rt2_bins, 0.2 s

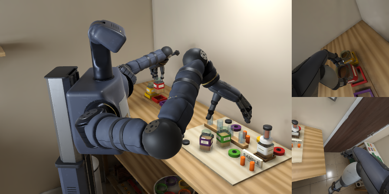R 486 -148 390, 0 0 -100, 100 0 0, 96, tips 15 -12 123, 21 106 124, 4 106 125, -13 107 122, -28 104 102. L 175 829 174, 0 0 -100, 69 -72 0, 39, tips 15 -18 124, 24 -72 125, 6 -73 125, -10 -42 56, -22 -41 51. Base. Camera 360 -1087 857, -13 91 -39, 99 12 -5

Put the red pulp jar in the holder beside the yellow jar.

0 128 128 128 128 128 128 0 128 128 128 128 128 128 128 128 128 128 128 128 128 128 128 126 129 109 128 129 130 191 128 128 128 128 128 128 128 128 128 128 128 128 128 128 128 128 128 128
